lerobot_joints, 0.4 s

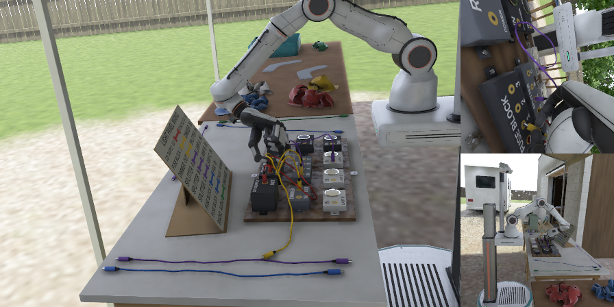R joints -8 52 82 -115 -111 8, 522 207 68, -12 62 -78, -98 -18 0, 0, tips 25 52 155, 26 79 156, 9 65 88, -14 61 79, -31 59 72. Torso joints 586. Base. Camera 318 1668 687, 21 -91 -36, -98 -18 -11
{"j1.pos": -8.1, "j2.pos": 52.0, "j3.pos": 82.2, "j4.pos": -115.5, "j5.pos": -110.8, "j6.pos": 8.4, "grip.pos": 0, "thumb_x.pos": 24.5, "thumb_y.pos": 52.4, "thumb_z.pos": 155.1, "index_x.pos": 26.0, "index_y.pos": 79.2, "index_z.pos": 156.2, "middle_x.pos": 9.4, "middle_y.pos": 64.7, "middle_z.pos": 88.3, "ring_x.pos": -14.1, "ring_y.pos": 61.0, "ring_z.pos": 79.4, "little_x.pos": -31.2, "little_y.pos": 59.4, "little_z.pos": 71.7, "t1.pos": 586.2, "forward.pos": 0.0, "left.pos": 0.0, "turn_left.pos": 0.0}

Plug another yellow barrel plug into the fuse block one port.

{"j1.pos": -3.0, "j2.pos": 56.2, "j3.pos": 79.9, "j4.pos": -106.1, "j5.pos": -119.2, "j6.pos": 1.6, "grip.pos": 0, "thumb_x.pos": 25.5, "thumb_y.pos": 58.9, "thumb_z.pos": 151.6, "index_x.pos": 26.9, "index_y.pos": 73.8, "index_z.pos": 152.7, "middle_x.pos": 9.4, "middle_y.pos": 64.2, "middle_z.pos": 88.7, "ring_x.pos": -14.3, "ring_y.pos": 61.4, "ring_z.pos": 79.3, "little_x.pos": -30.5, "little_y.pos": 59.1, "little_z.pos": 72.2, "t1.pos": 586.1, "forward.pos": 0.0, "left.pos": 0.0, "turn_left.pos": 0.0}
